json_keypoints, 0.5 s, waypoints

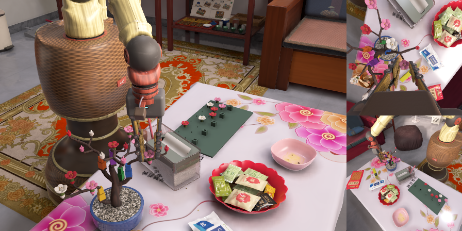R 634 -458 273, 0 1 -100, 90 44 1, 28. Base. Camera 1082 -1112 855, -42 75 -51, 87 49 -1
{"arm": {"points": [634.1, -459.2, 392.9, 612.9, -468.8, 272.8, 656.0, -447.5, 273.1]}, "base": [0.0, 0.0, 0.000]}

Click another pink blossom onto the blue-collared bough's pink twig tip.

{"arm": {"points": [634.1, -458.7, 387.5, 614.0, -466.9, 267.5, 652.8, -447.8, 267.5]}, "base": [-0.1, 0.1, 0.000]}
